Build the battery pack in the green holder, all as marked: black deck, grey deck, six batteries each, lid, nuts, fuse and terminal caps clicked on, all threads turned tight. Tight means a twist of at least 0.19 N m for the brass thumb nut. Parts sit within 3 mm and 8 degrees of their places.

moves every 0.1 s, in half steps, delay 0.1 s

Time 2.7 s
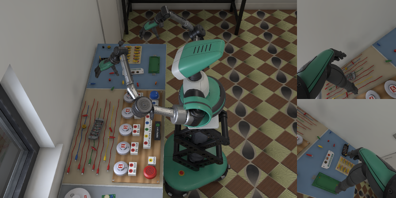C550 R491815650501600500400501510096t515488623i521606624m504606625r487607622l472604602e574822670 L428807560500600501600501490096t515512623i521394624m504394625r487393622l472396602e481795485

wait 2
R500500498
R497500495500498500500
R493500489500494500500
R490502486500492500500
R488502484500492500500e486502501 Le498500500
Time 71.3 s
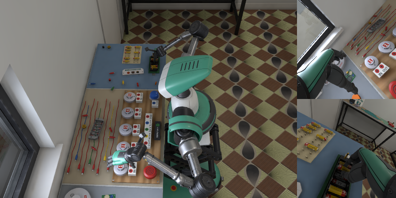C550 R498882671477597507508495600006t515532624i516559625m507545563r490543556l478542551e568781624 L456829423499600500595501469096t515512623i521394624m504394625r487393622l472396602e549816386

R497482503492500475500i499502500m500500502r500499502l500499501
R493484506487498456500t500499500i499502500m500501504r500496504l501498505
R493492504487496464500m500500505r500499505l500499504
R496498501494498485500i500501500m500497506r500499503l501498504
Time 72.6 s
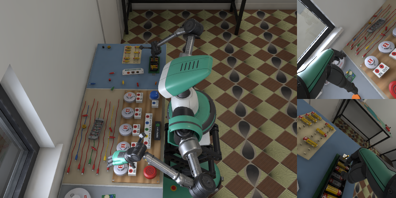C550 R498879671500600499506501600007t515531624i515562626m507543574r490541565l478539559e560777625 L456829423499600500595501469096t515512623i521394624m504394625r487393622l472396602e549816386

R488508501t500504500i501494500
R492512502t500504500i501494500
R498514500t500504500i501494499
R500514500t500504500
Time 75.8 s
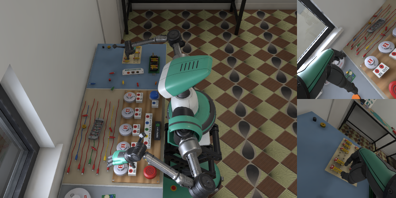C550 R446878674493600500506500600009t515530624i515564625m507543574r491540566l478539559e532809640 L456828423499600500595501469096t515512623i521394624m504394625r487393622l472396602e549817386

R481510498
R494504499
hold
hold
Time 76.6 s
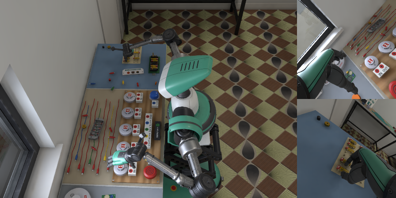C550 R443884674493600500506500600009t515530624i515564625m507543574r491540566l478539559e526805639 L456829423499600500595501469096t515512623i521394624m504394625r487393622l472396602e549816386

R500514500
hold
hold
R500502500
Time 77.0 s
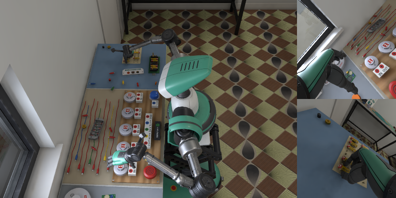C550 R443887674492600500505500600009t515530624i515564625m507543574r491540566l478539559e524805638 L456829423499600500595501469096t515512623i521394624m504394625r487393622l472396602e549816386

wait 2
Rt500503500i500499500
Rt500505500i500497500
Rt500500501
Rt500499500i500496500
Ri500496501
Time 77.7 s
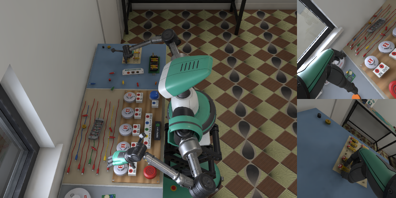C550 R443887674492600500505500600007t515531625i515561625m507543574r491540566l478539559e524805638 L456829423499600500595501470096t515512623i521394624m504394625r487393622l472396602e549816386

Ri500496500
R500502500t500503500i500499500
Rt501508498i501495497m500500499
Rt502513497i502490496m500500497r500500497l501500497
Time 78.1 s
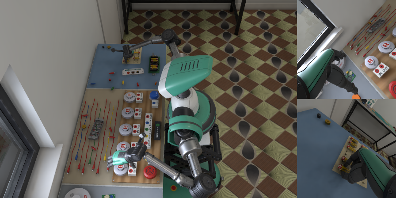C550 R443887674492600501505500600006t515531625i516559626m507543574r491540566l478539559e524805638 L456829423499600500595501469096t515512623i521394624m504394625r487393622l472396602e549816386

Rt501514495i502487495
R500498500t501513496m500500497
R500486500m500500497r500500497l501501498
R502472500m500500497l501501498
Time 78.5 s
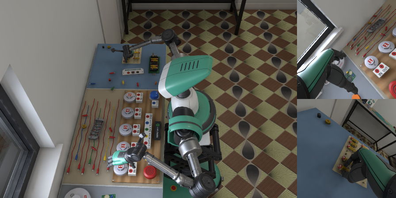C550 R443887674492600500505500600002t515534624i516558625m507544571r491540563l479539556e524805638 L456829423499600500595501469096t515512623i521394624m504394625r487393622l472396602e549816386

R516454498m500500497r500500497l500500498
R532448494500500502500m500500497r499500497l500500498e568562517
R535460490e574634515
R532476488500500502500m500500497r500501498l500501498e554654501
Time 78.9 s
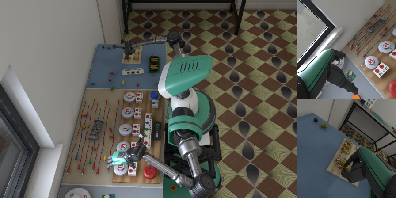C550 R447877673491600501505500600002t515534624i516558625m507544567r490540559l479540554e533810640 L456829423499600500595501469096t515512623i521394624m504394625r487393622l472396602e549816386

R533484492e536618489
R538484495502502500500e530576487
R533480492502502501500m500501498r499501499l500501499e528550487
R535482493502500501500e526536490
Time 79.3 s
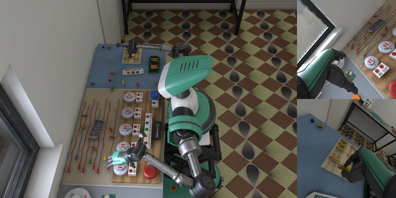C550 R453873671489599501505499600002t515534624i516558625m507544565r491541558l479541552e541836640 L456828423499600500595501470096t515512623i521394624m504394625r487393622l472396602e549816386

R549482488501500504500e539548482
R580482481501500506500r500501499e563574464
R609486474504500507500e586584446
R625492472504502507500e597580433
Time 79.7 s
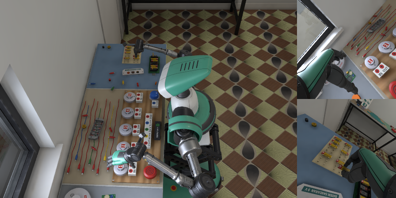C550 R466869668485599503505498600003t515534624i516558625m507545563r490542557l478541552e550847635 L456828423499600500595501469096t515512623i521394624m504394625r487393622l472396602e549816386

R623498472504502507500e595566426
R611500473504500507500e589552419
R593508477503500505500e578538422
R570522483503500503500
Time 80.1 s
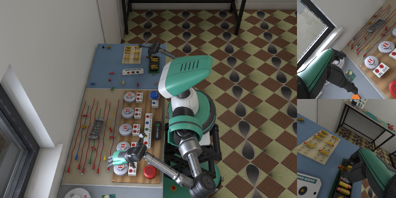C550 R490868663479598506506495600003t515534624i516558625m507545563r490542556l478541551e570862620 L456828423499600500595501469096t515512623i521394624m504394625r487393622l472396602e549816386

R545538489500500502500
R521548495
R505544497
R500524500
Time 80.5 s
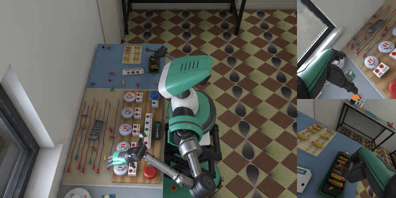C550 R498876661477597506506495600003t515534624i516558625m507545563r490542556l478541551e580867607 L456829423499600500595501469096t515512623i521394624m504394625r487393622l472396602e549816386

hold
hold
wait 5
R494506501500502500500
R490514500500504502500
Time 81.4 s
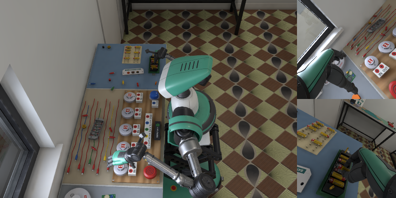C550 R498878661478597506506495600003t515534624i516558625m507545563r490542556l478541551e581867605 L456829423499600500595501469096t515512623i521394624m504394625r487393622l472396602e549816386

R492518500
R496516501
hold
R500504500
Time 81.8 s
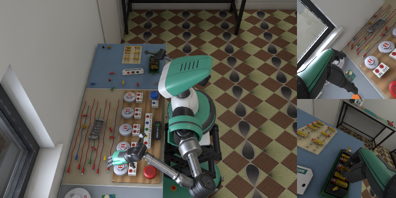C550 R497881661477597507508495600003t515534624i516558625m507545563r490542556l478541551e580868605 L456829423499600500595501469096t515512623i521394624m504394625r487393622l472396602e549816386

hold
hold
R500500498t501509497i501491497r500501499
R500502498t500503499i500497499
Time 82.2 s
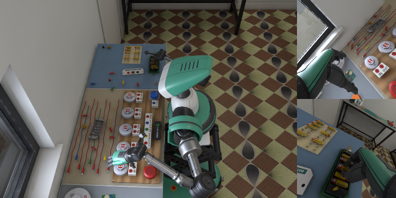C550 R497881661477597507508495600002t515534624i516558625m507545563r490542556l478541551e580868605 L456829423499600500595501469096t515512623i521394624m504394625r487393622l472396602e549816386

Rt500499500i500501500r500499500
R500498498t500498500i500501500r500499500
R500492500
R498486500499500496500e496490517
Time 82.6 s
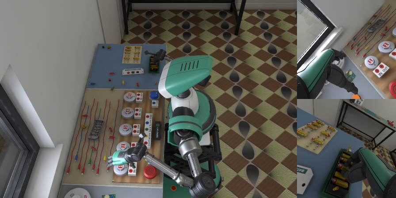C550 R496881661477597507508495600004t515533623i516560625m507545563r490541556l478541551e580868605 L456829423499600500595501469096t515512623i521394624m504394625r487393622l472396602e549816386

R497482503492498475500t500499500e475470559
R494482508487496456500i500501500m500500502r500500502l500499501
R494488508489496464500i499502500m500500504r500499504l500499504
R497494503i499503500m500499504r500501505l500499503
